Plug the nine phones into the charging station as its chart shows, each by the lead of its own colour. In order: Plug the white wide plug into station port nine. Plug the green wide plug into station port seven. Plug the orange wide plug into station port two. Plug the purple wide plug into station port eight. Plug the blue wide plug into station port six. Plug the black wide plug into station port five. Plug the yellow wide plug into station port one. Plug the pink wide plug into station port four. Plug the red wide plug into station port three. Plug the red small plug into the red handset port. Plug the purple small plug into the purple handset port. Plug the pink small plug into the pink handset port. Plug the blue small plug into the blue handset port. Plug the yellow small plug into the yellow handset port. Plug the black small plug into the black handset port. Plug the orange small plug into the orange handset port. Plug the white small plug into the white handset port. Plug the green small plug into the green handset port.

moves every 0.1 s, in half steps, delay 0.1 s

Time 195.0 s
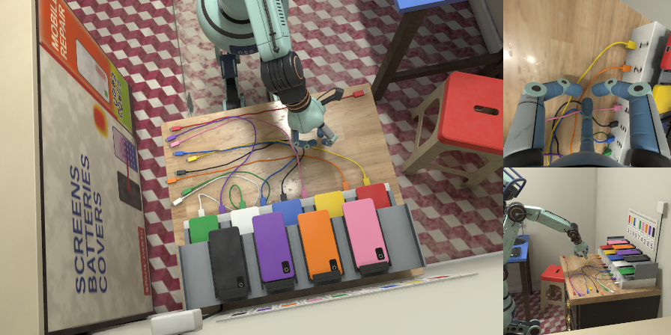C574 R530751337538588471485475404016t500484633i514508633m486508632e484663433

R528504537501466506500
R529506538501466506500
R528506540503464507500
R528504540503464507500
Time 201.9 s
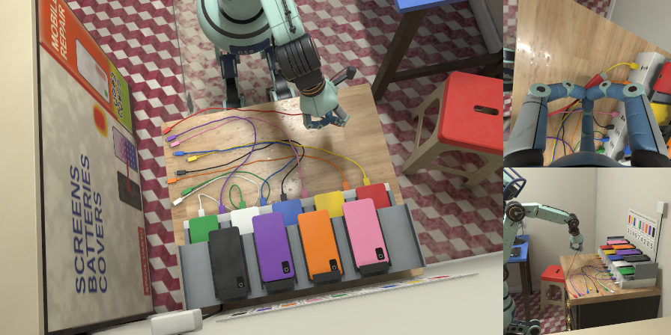C574 R532741341532593480486484402002t500490631i508503629m494505632e485662434

R485508455498534499500
R485510455498536499500
R487514459500536497500
R489520463500536497500
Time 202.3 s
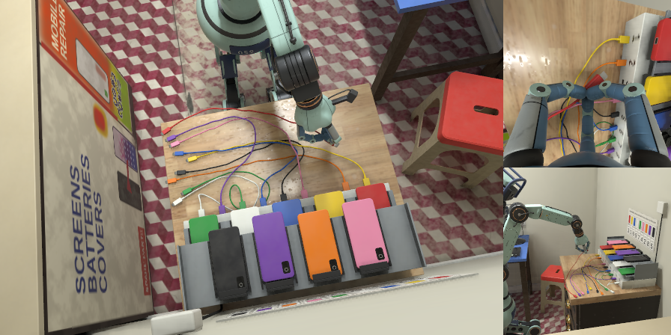C574 R529744332527592472460485410002t500490631i508503629m494505632e486664429

R493522465498536499500
R496524468498536499500
R499528470497536498500
R501534471497536498500
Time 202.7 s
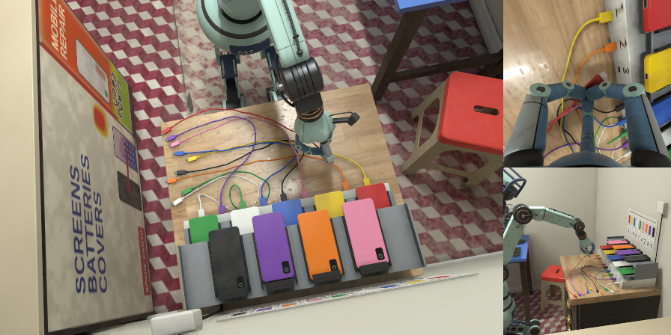C574 R527749324519592465436485425002t500490631i508503629m494505632e488667425

R503536475497536498500t500504498i498500500m506495496
R505538476498536499500m505496496
R505540476498536499500m506495496
R504538473497534498500t500504498
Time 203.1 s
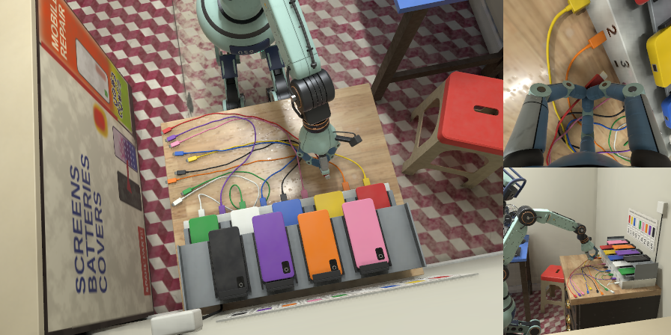C574 R528758318510591460418485445001t500491632i508504629m494505632e491670419

R503526472498524499500
R501514471498514499500
R500508483498508499500
hold
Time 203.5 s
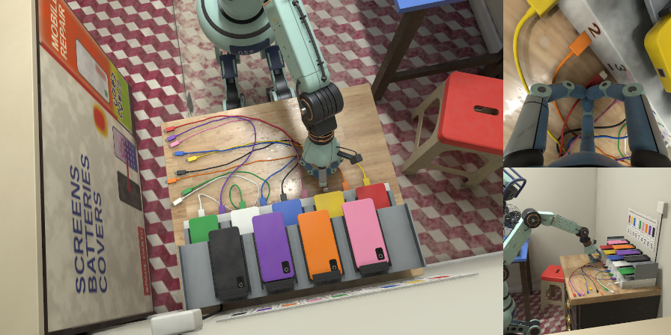C574 R528762313505590458411485457001t500491632i508504629m494505633e494674415

hold
hold
hold
R502502494499500504500
R503502490500502507500
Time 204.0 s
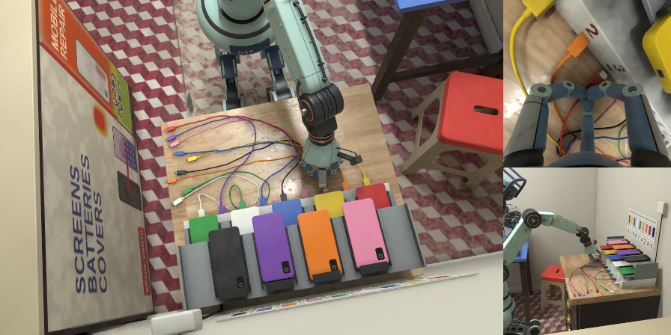C574 R528762313505590457411485457001t500491632i508504629m494505633e494674415

R504502488501502506500
R501498491
R501498491497500500500
R501500491493500500500
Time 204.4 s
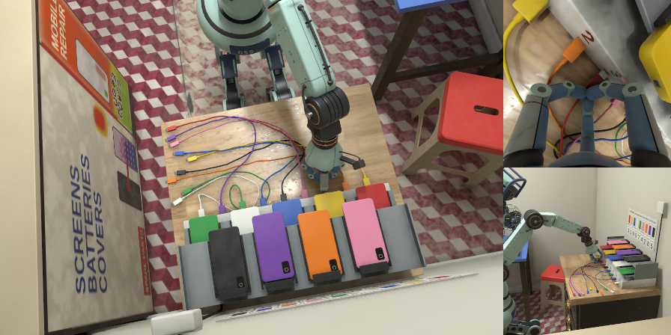C574 R529762310502590457411481457001t500491632i508504629m494505633e495676412

R501500491487500498500
R501496491482500497500t500504498i498500500
R501496488481500496500i497499499
R503496485481500496500t500505497m507495494
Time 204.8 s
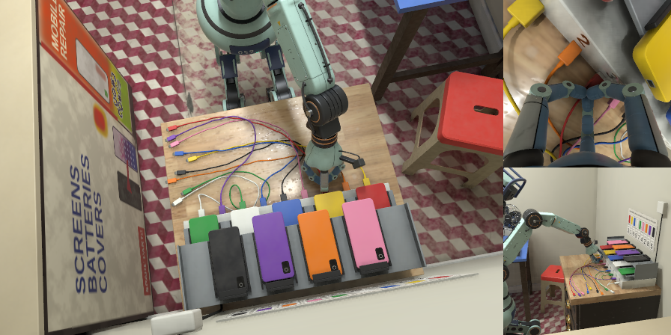C574 R529762309503586448411478460001t500490632i507504630m494505633e494674415

R504498481485500497500t500506496i496498497m508494493
R504498481490498497500t500507496i495498497m509494493
hold
hold
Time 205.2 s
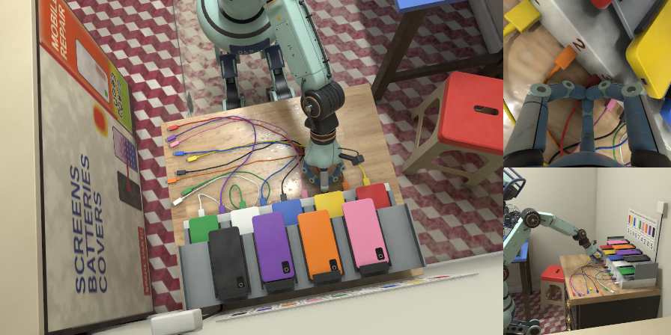C574 R529761307505581441411476461001t500490631i507503629m494505632e494673416

R503500490
R501500496
R501500496
hold
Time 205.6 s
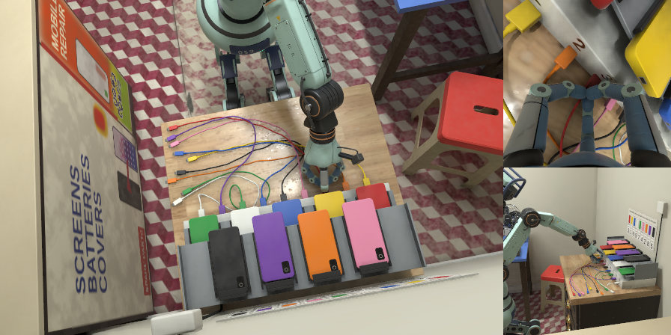C574 R529761308505580440411476461000t500491632i507503630m494505632e494673416

hold
hold
R501498496
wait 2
Rm509493493
Rt500503497i498500498m505495495
Rt500498499i503503501m498499498
Rt500494501i507505503m493502500
Rt500493501m492503501
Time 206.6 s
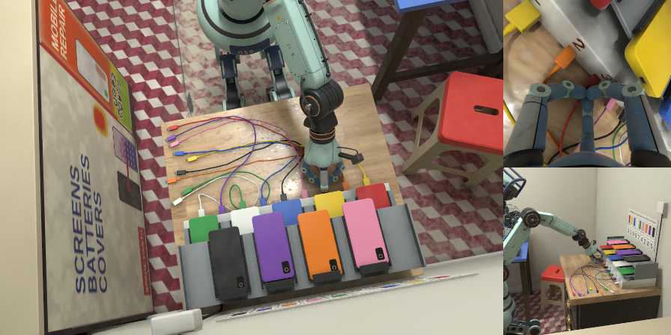C574 R529761307505580440411476461005t500489631i509505631m492505631e494673416

Rt500493502
Rm497502501
Rt500499500
Rt500501500
Ri502501501
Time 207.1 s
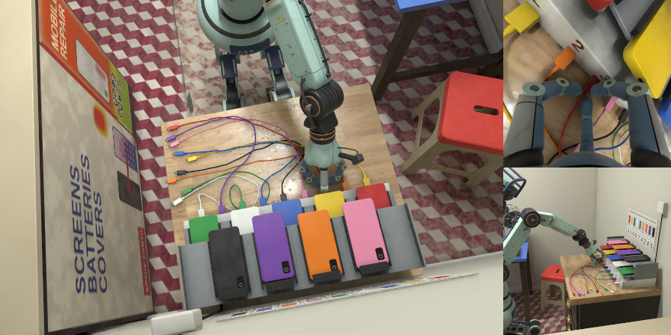C574 R529761307505580440411476461016t500484633i513508632m486508633e494673416

hold
Ri503501501
hold
R500498500500502500500
R499480512502504501500i503501501
R496460527502506501500i503501501
R484448547506516499500i501500500
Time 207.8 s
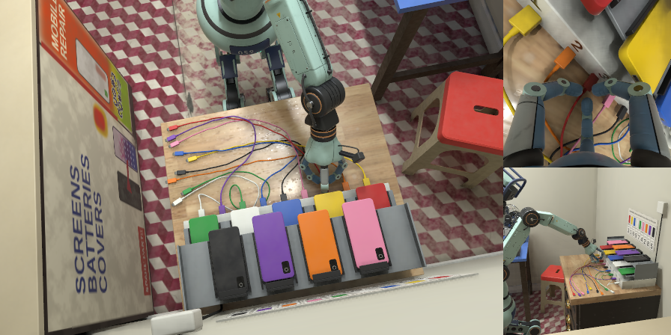C574 R529757310503580440410476463018t500484633i515508633m486508633e493671419

R469450561508526499500i499500500
R444470558510530500500
R421490549511532498500
R408502540510534497500
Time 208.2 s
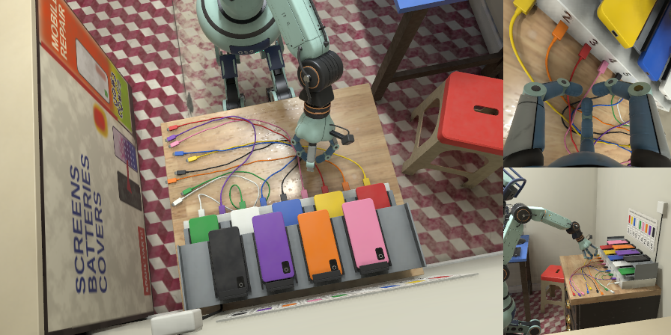C574 R517750322492584446404479482017t500484633i514508633m486508633e488664430

R404506538510532497500
R404506538510532497500
R403506536510532497500
R403508536510532497500
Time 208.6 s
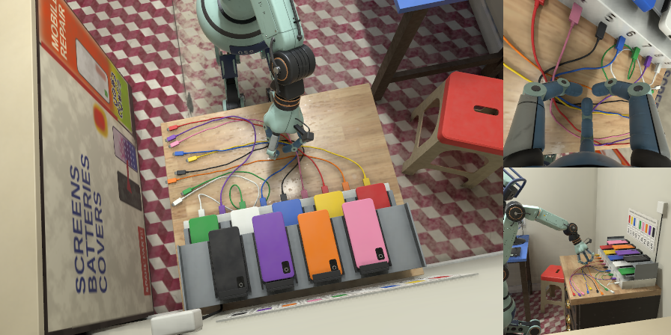C574 R495751331483587454402483504017t500484633i514508633m486508633e483661436

R404508538510530497500
R404506538508530499500
R403506536508532499500
R406506536510532497500
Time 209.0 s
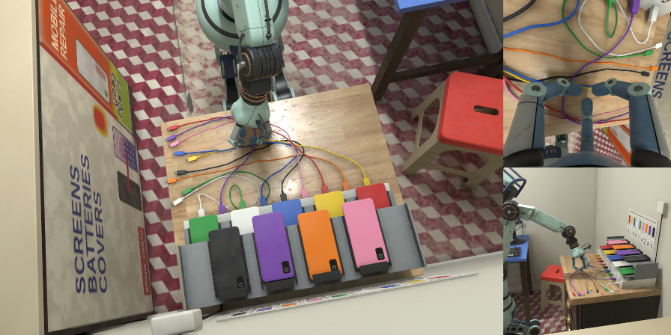C574 R474752340476590465405485526017t500484633i514508633m486508633e481660441

R406506536510530497500
R404506538510530497500
R403506536507532497500
R404506535508530499500
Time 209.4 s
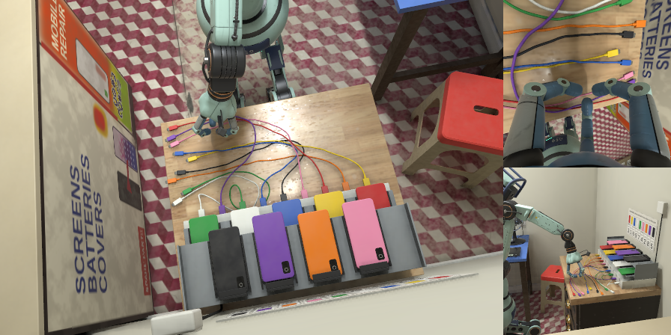C574 R452754348472593476413486547017t500484633i514508633m486508633e480659442

R407506534510530497500
R416506531508528499500
R433504526506522499500
R461502514503512500500
